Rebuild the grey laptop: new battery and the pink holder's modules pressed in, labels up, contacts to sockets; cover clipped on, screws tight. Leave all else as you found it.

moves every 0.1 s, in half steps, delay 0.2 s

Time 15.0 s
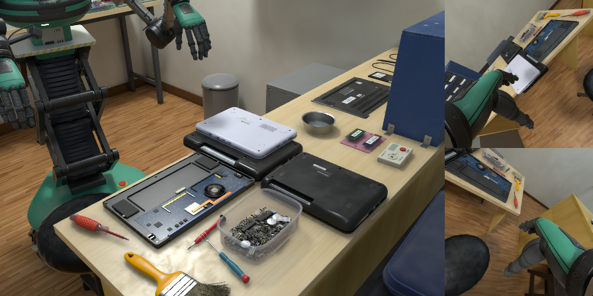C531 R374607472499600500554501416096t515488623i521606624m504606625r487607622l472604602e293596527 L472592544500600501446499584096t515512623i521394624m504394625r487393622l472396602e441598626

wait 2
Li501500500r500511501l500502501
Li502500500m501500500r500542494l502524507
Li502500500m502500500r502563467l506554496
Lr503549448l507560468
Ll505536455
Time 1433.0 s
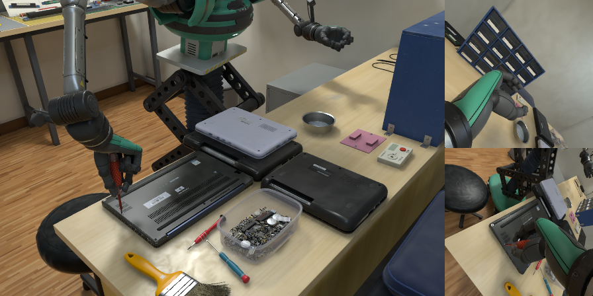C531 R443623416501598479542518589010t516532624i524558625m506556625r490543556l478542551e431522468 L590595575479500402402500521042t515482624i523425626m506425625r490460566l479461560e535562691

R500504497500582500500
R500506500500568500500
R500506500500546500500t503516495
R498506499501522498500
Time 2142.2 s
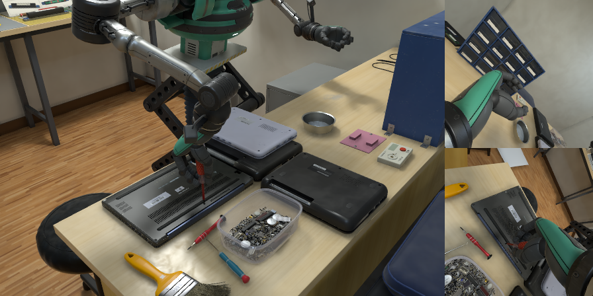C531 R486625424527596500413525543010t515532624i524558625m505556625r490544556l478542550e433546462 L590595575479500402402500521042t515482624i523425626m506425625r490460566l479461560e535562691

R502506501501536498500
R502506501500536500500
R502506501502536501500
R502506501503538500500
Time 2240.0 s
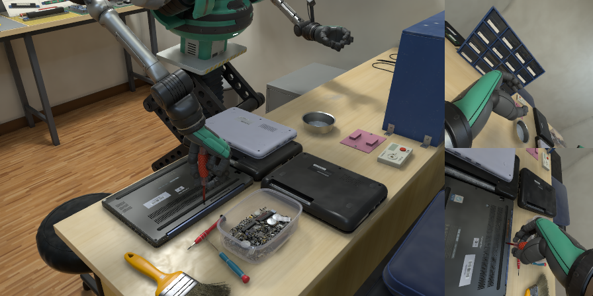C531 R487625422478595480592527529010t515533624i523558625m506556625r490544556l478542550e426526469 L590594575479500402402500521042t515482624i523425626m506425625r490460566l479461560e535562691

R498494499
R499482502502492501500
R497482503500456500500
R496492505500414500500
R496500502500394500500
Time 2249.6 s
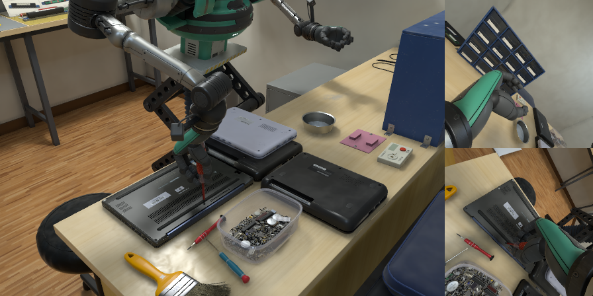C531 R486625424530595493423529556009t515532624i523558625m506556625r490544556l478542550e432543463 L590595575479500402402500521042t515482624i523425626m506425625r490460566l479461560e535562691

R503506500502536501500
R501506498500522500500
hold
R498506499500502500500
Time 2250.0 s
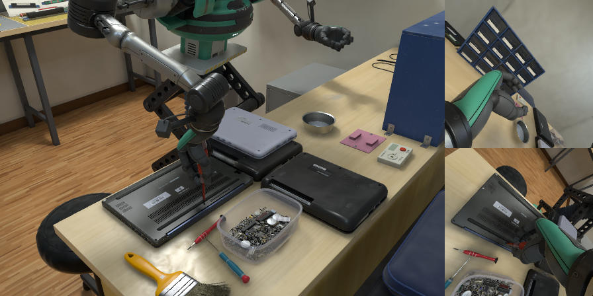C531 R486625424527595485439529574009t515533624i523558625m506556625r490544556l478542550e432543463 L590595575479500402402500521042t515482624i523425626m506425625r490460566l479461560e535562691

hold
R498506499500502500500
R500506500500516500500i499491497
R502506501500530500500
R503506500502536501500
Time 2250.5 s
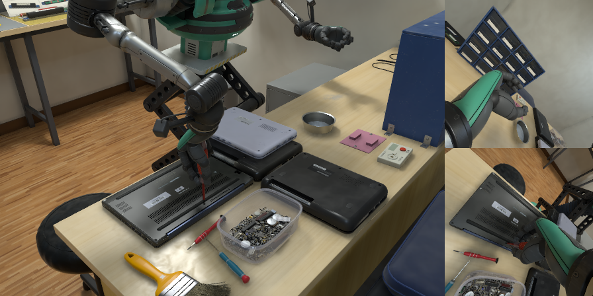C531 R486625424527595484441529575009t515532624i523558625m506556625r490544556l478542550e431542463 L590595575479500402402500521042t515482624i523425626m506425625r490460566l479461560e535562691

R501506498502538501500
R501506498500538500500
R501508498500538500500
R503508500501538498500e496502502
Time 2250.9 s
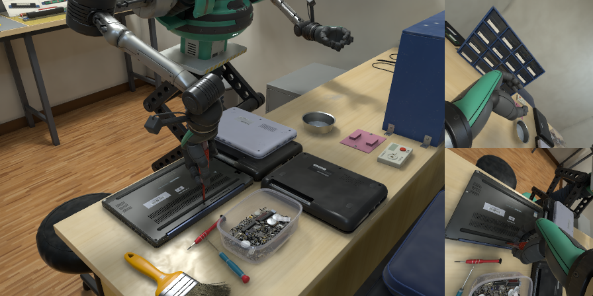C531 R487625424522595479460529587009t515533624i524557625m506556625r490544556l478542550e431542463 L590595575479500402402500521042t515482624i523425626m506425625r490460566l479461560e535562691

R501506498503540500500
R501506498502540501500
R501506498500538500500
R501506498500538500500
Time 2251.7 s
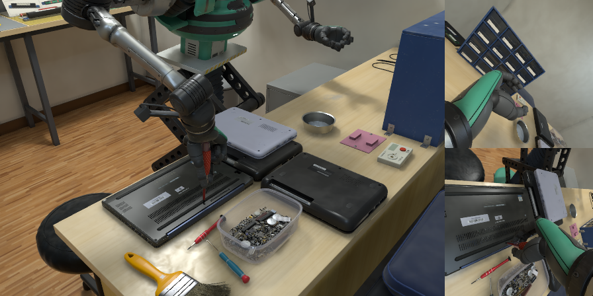C531 R487625424507595470512529595009t515533624i524557625m506556625r490544556l478542550e429539465 L590595575479500402402500521042t515482624i523425626m506425625r490460566l479461560e535562691

hold
hold
R501506498500514500500
R501506498500530500500
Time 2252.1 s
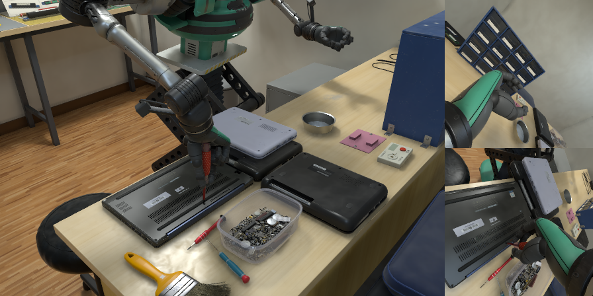C531 R487625423502595470529529591009t515532624i524557625m506556625r490544556l478542550e428537465 L590594575479500402402500521042t515482624i523425626m506425625r490460566l479461560e535562691

R501506498500538500500
R501506496500538500500
R501504496500538500500
R501504496501538498500
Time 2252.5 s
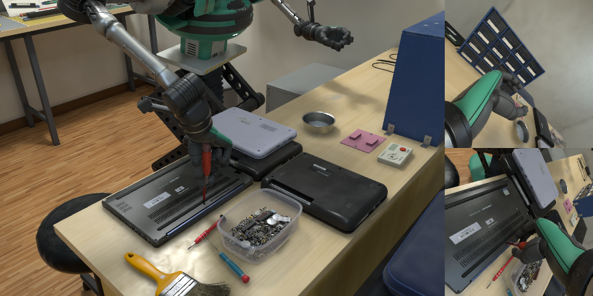C531 R488625423497595469544529585009t515532624i524557625m506556625r490544556l478542550e428535466 L590594575479500402402500521042t515482624i523425626m506425625r490460566l479461560e535562691

R501504496501538498500
R501504496500538500500
R500504497500538500500
R500504497500538500500
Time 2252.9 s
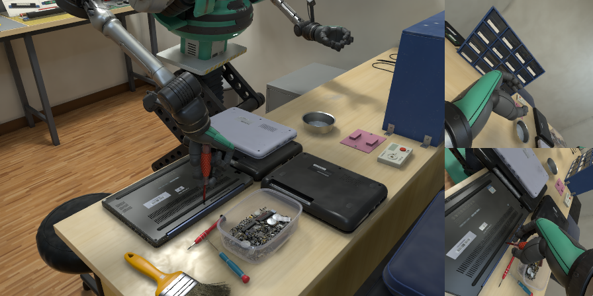C531 R488625423489595471565529570009t515533624i524557625m506556625r490544556l478542550e427533467 L590594575478500402402500522042t515482624i523425626m506425625r490460566l479461560e535562691

R501506496500538500500e492494507
R501506496500538500500
R500506497501538498500
R500506497500536500500
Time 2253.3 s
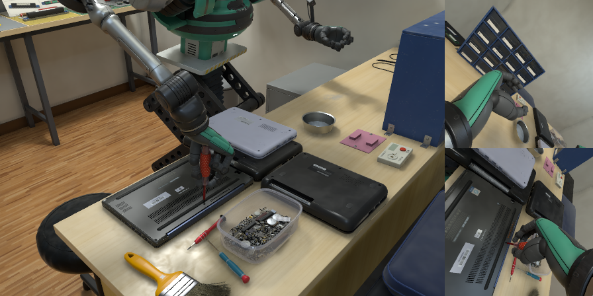C531 R488625422481595475582529550009t515533624i524557625m506556625r490544556l478542550e426531468 L590595575479500402402500521042t515482624i523425626m506425625r490460566l479461560e535562691

R500506497500524500500
hold
hold
hold
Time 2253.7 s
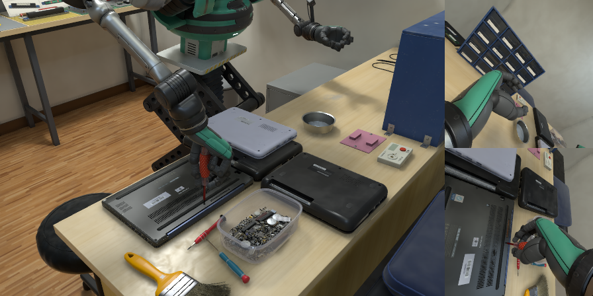C531 R488625422476595480591529529009t515532624i524557625m506556625r490544556l478542550e426528469 L590595575479500402402500521042t515482624i523425626m506425625r490460566l479461560e535562691

R497492500
R499482502500492500500
R499482502498454499500
R497492503498414499500
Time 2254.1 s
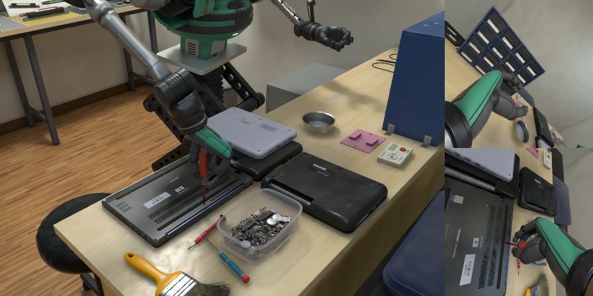C531 R487624422476595481591529529009t515533624i524558625m506556625r490544556l478542550e426528469 L590595575479500402402500521042t515482624i523425626m506425625r490460566l479461560e535562691

R495498503500394500500
R493500502499390502500t502515495i497491496
R493500502497390500500
R492500501498390499500
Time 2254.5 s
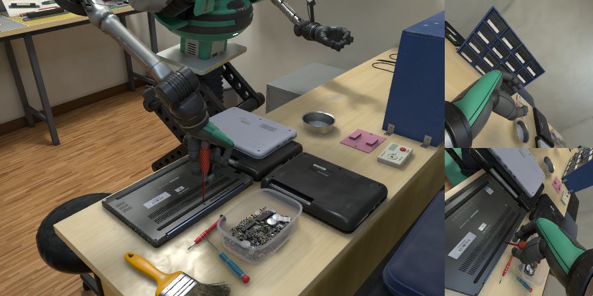C531 R487623422492595470558529576009t515533624i524558625m506556625r490544556l478542550e426532468 L590594575479500402402500521042t515482624i523425626m506425625r490460566l479461560e535562691

R493500499500388500500
R491500498499388502500
R491500495499390502500
R491500495499390502500
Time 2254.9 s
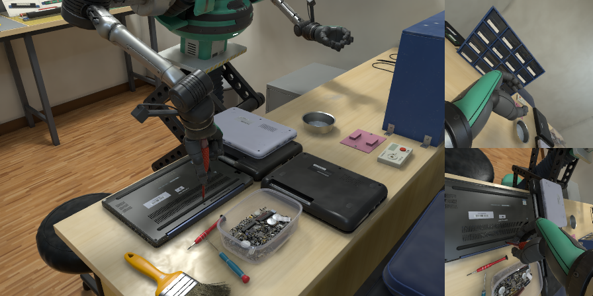C531 R487623423515595472495529596009t516533624i523558625m506556625r490544556l478542550e429539465 L590594575479500402402500521042t515482624i523425626m506425625r490460566l479461560e535562691

R494500495499390502500
R495500493497390500500t500515496
R498500493497390500500
R497500495497388500500
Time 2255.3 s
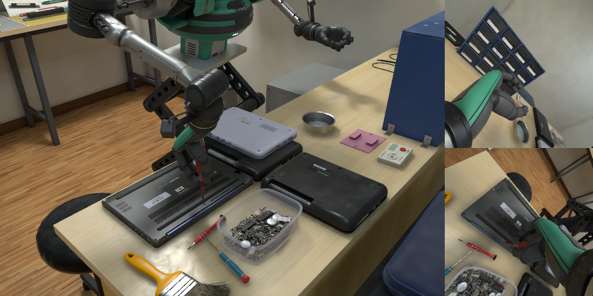C531 R486623422531595494422529555009t516533624i523558625m506556625r490544556l478542550e432543463 L590594575479500402402500521042t515482624i523425626m506425625r490460566l479461560e535562691

R499500494497388500500
R499498494499390502500e488484508
R501498496499390502500
R504498495497390500500
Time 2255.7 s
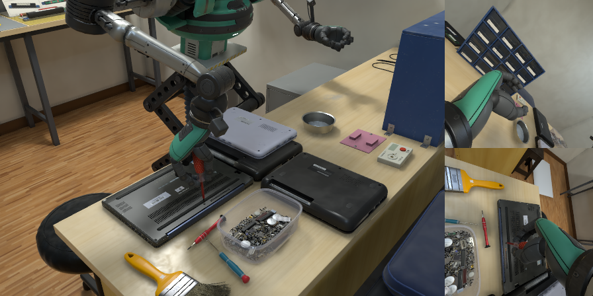C531 R485623422526595518406530481009t516533624i523559625m506556625r490544556l478542550e431541463 L590594575479500402402500521042t515482624i523425626m506425625r490460566l479461560e535562691

R504500498497390500500
R506500499498390499500
R506500499498390499500
R504500501498390499500
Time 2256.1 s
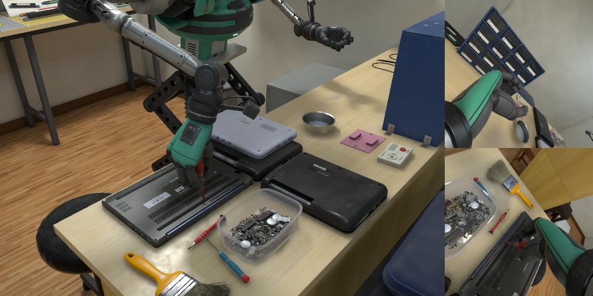C531 R485623421504595531449529419009t516533624i523559625m506556625r490544556l478542550e428535466 L590594575478500402402500522042t515482624i523425626m506425625r490460566l479461560e535562691

R506500502498390499500
R505500504498398499500e485476519
R503500503498436499500
R503498500498476499500
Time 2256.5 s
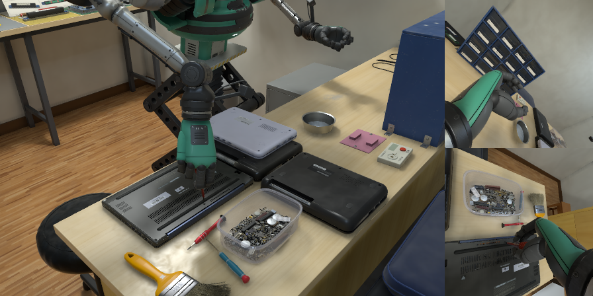C531 R485623421480595525523529407009t516533624i523559625m506556625r490544556l478542550e426527470 L590594575479500402402500521042t515482624i523425626m506425625r490460566l479461560e535562691

R500500500t499515495m500494497
hold
hold
R500506500
R502512501
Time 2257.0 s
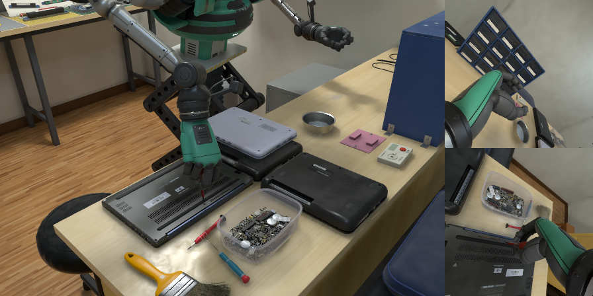C531 R485623421476595520541529413009t516533624i523559625m506556625r490544556l478542550e424526471 L590595575479500402402500521042t515482624i523425626m506425625r490460566l479461560e535562691

R502512501
R500508500
hold
hold
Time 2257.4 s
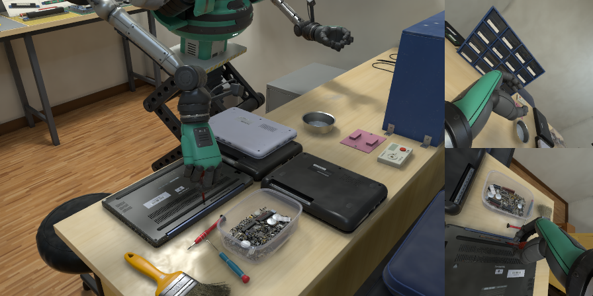C531 R486625421476595520541529413009t516533624i523559625m506556625r490544556l478542550e425527471 L590595575479500402402500521042t515482624i523425626m506425625r490460566l479461560e535562691

R498502499500514500500
R498502499500530500500
R496502499500538500500
R496504499502538501500
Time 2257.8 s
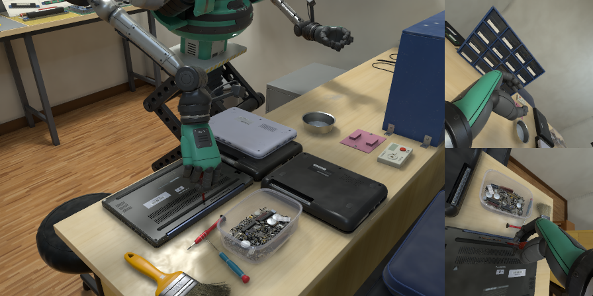C531 R486625421478595522535529411009t516533624i523558625m506556624r490544556l478542550e425527470 L590595575479500402402500521042t515482624i523425626m506425625r490460566l479461560e535562691

R497504500502538501500
R497504500500538500500
R497504500500538500500
R497504500502540501500
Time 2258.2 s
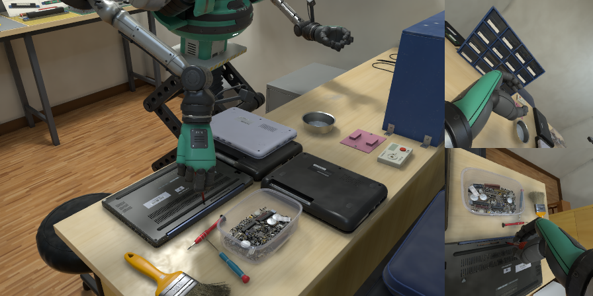C531 R485625422485595527509529405009t516533624i523558625m506556624r490544556l478542550e426529469 L590595575479500402402500521042t515482624i523425626m506425625r490460566l479461560e535562691

R497504500502540501500
R499504502500538500500
R499504502500538500500t498515496i499490497
R499504502502538501500
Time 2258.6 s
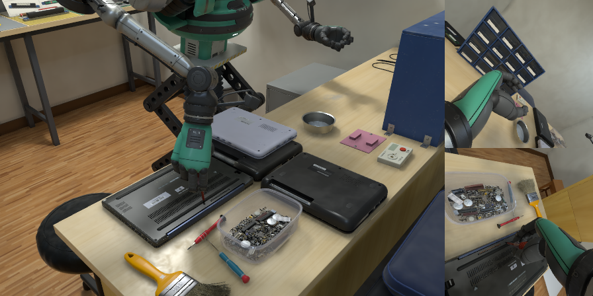C531 R485625422493595530482529406009t516533624i523558625m506556624r490544556l478542550e427531468 L590595575479500402402500521042t515482624i523425626m506425625r490460566l479461560e535562691

R499504502502538501500
R499504502500536500500
R499504502500524500500
hold
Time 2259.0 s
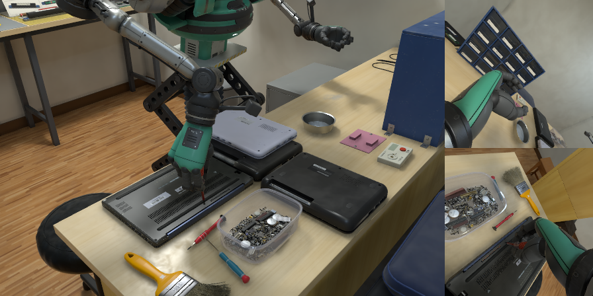C531 R485625422501595531457529414009t515533624i524557625m506556624r490544556l478542550e428534467 L590595575479500402402500521042t515482624i523425626m506425625r490460566l479461560e535562691

hold
R500504500502516501500
R499504502502530501500
R500506503500536500500
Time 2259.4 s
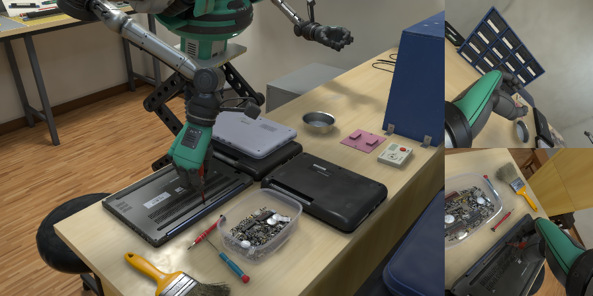C531 R485625422504595531451529418009t515532624i524557625m506556624r490544556l478542550e428535466 L590594575479500402402500521042t515482624i523425626m506425625r490460566l479461560e535562691

R500506503500538500500
R499506504500540500500
R500506503502538501500t500516495i498492497m500495498
R500506503502538501500
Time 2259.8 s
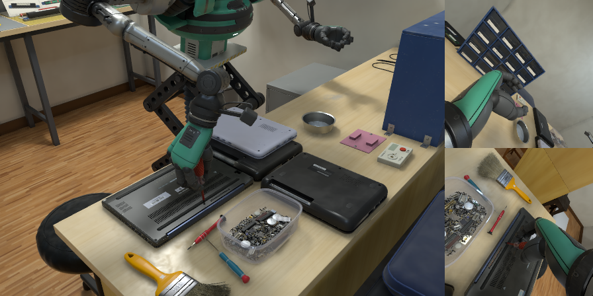C531 R485625423512595529431528434009t515532624i524557625m506556624r490544556l478542550e429537465 L590594575479500402402500521042t515482624i523425626m506425625r490460566l479461560e535562691

R500506503501538498500
R500506503501538498500
R500506503502538501500
R500506503502538501500
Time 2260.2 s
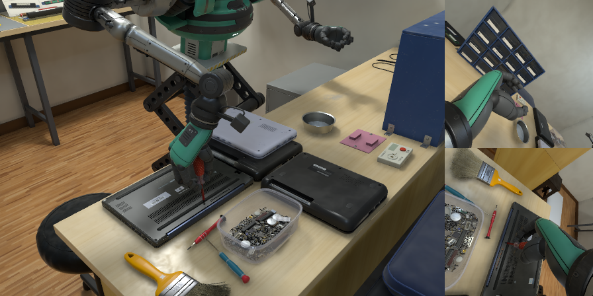C531 R485625423519595524415529455009t515533624i524558625m506556624r490544556l478542550e430539464 L590595575479500402402500521042t515482624i523425626m506425625r490460566l479461560e535562691

R500506503500538500500
R500506503500540500500
R500504503502536501500
R500504503502524501500
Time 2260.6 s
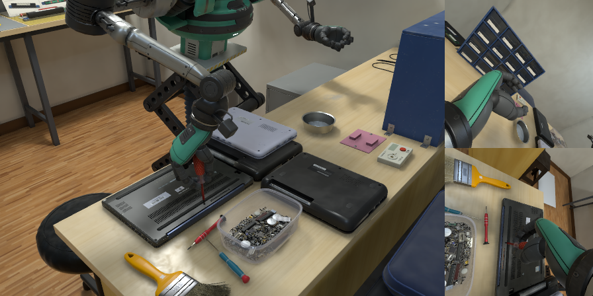C531 R485625423525595518406528480009t515533624i524558625m506556624r490544556l478542550e431541463 L590595575479500402402500521042t515482624i523425626m506425625r490460566l479461560e535562691

R500506500
hold
hold
R500506500501514498500
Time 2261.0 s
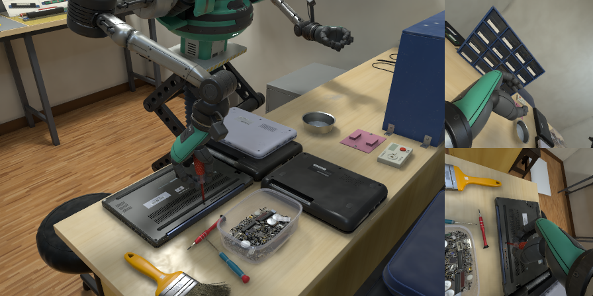C531 R485625424527595515404528494009t515533624i524558625m506556624r490544556l478542550e431543463 L590595575479500402402500521042t515482624i523425626m506425625r490460566l479461560e535562691

R500504503501530498500
R500504503500538500500
R503504503502538501500
R503504503502538501500
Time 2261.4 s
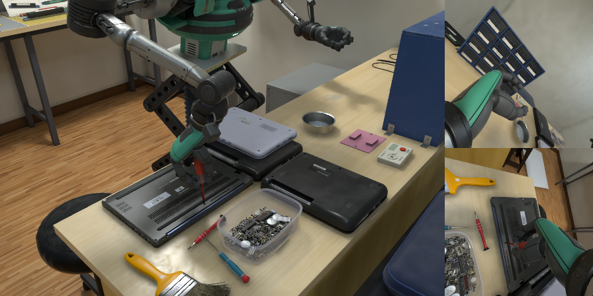C531 R485625424529595511404529507009t515533624i524558625m506556624r490544556l478542550e431543463 L590595575479500402402500521042t515482624i523425626m506425625r490460566l479461560e535562691

R502504501500538500500
R502504501500538500500
R502504501503540500500
R502504501503540500500
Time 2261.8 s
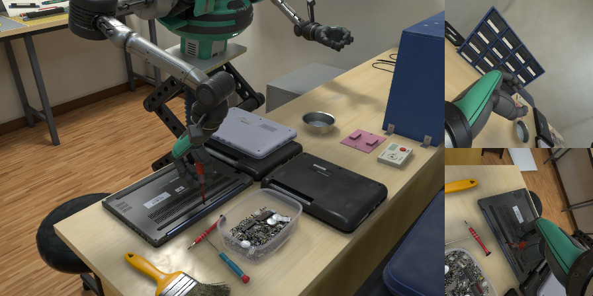C531 R486625424531595502410528532009t515533624i524558625m506556624r490544556l478542550e432544463 L590594575479500402402500521042t515482624i523425626m506425625r490460566l479461560e535562691

R502504501500538500500t501516495i498491497
R502504501500538500500
R502504501500538500500
R503506500503538500500
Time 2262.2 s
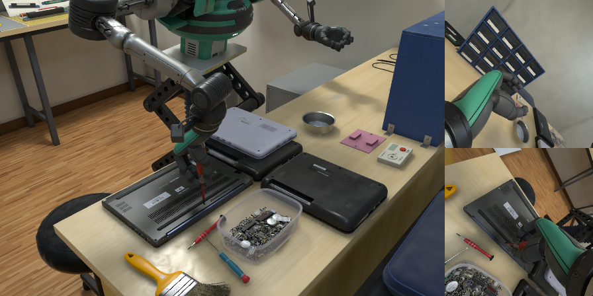C531 R486625424530595494422528556009t515533624i524558625m506556624r490544556l478542550e432544463 L590594575479500402402500521042t515482624i523425626m506425625r490460566l479461560e535562691

R503506500503536500500
R500504500500524500500
R500506500
hold
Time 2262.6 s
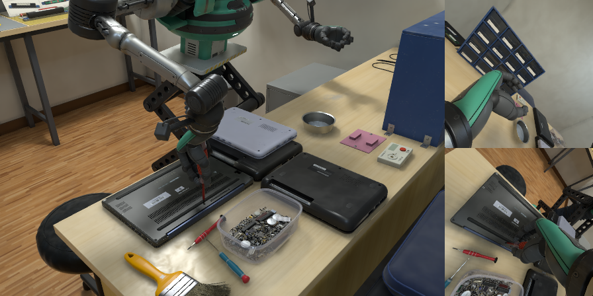C531 R486625424528595487439528574009t515533624i524558625m506556624r490544556l478542550e432544463 L590594575479500402402500521042t515482624i523425626m506425625r490460566l479461560e535562691

hold
R501506498503516500500
R503506500503530500500
R503506500500538500500
R503506500500538500500
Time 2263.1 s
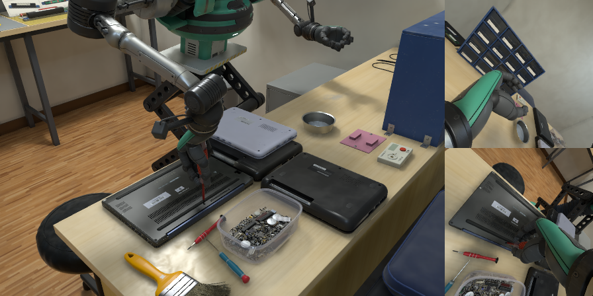C531 R486625424527595485444528578009t515533624i524558625m506556624r490544556l478542550e432543463 L590595575479500402402500521042t515482624i523425626m506425625r490460566l479461560e535562691

R503506500502538501500
R503506500502538501500
R503506500500538500500
R502506501501538498500
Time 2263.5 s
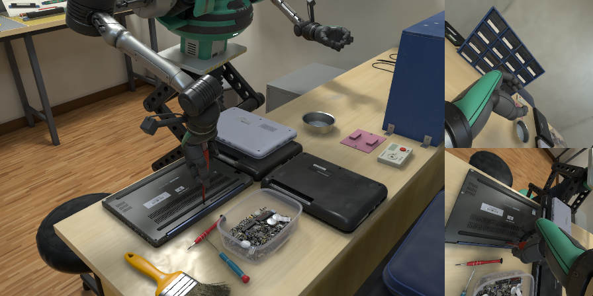C531 R487625424522595479466528590009t515533624i524558625m506556624r490544556l478542550e431542463 L590594575479500402402500521042t515482624i523425626m506425625r490460566l479461560e535562691

R503506500501538498500e495496503
R501506498500538500500
R503506500502538501500
R501506498503540500500
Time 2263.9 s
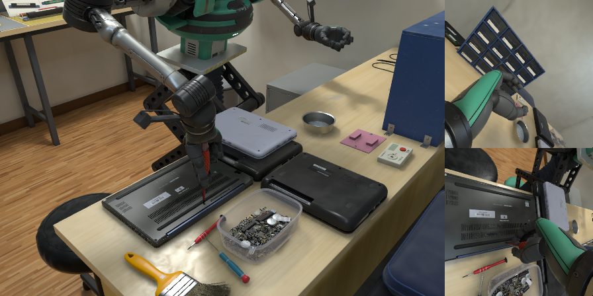C531 R487625424515595473492528596009t515533624i524558625m506556624r490544556l478542550e430540464 L590594575478500402402500522042t515482624i523425626m506425625r490460566l479461560e535562691

R501504498501540498500
R500504500500536500500
R500504500500522500500
R500504500
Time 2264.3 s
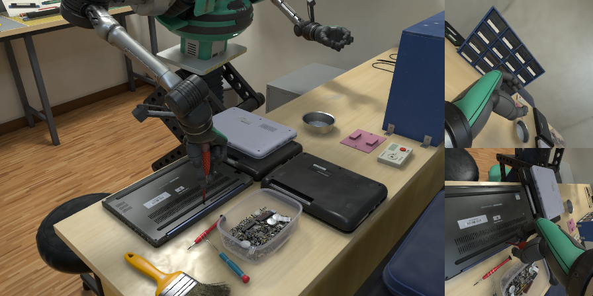C531 R487625423507595470519528594009t516533624i524558625m506556624r490544556l478542550e429538465 L590595575478500402402500522042t515482624i523425626m506425625r490460566l479461560e535562691

hold
Ri498490496m500496498
R500504500502504501500
R501504498502516501500
R501504498500530500500
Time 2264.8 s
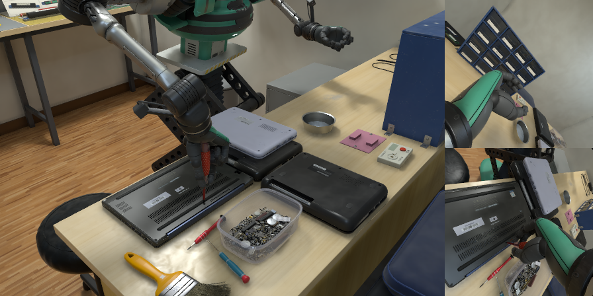C531 R487625423504595469528528592009t516533624i524558625m506556624r490544556l478542550e428537466 L590594575479500402402500521042t515482624i523425626m506425625r490460566l479461560e535562691

R501504498501536498500
R501504498501538498500
R503504497500538500500
R503504497500538500500
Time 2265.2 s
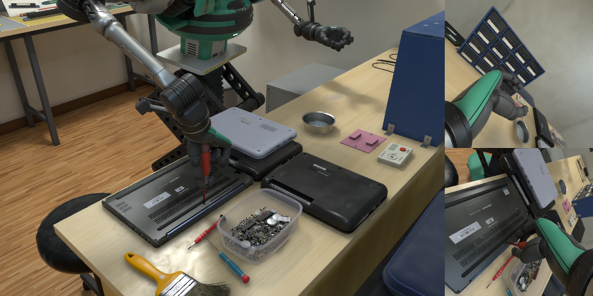C531 R487625423499595469544528585009t515533624i524558625m506556624r490544556l478542550e428535466 L590594575479500402402500521042t515482624i523425626m506425625r490460566l479461560e535562691

R503504497500538500500e493496505
R500504497501538498500
R500504497501538498500
R500504497500540500500
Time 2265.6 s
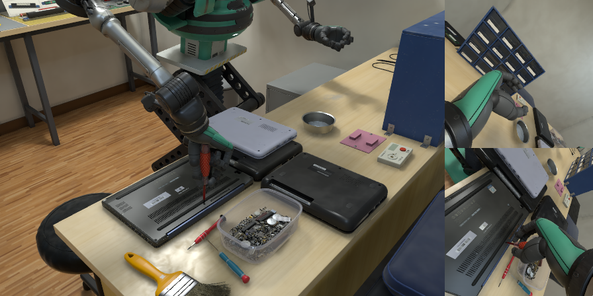C531 R487625423490595471565528570009t516533624i524558625m506556624r490544556l478542550e427533467 L590595575479500402402500521042t515482624i523425626m506425625r490460566l479461560e535562691

R501504498500540500500
R501504498500538500500
R500504497502538501500
R500504497500536500500
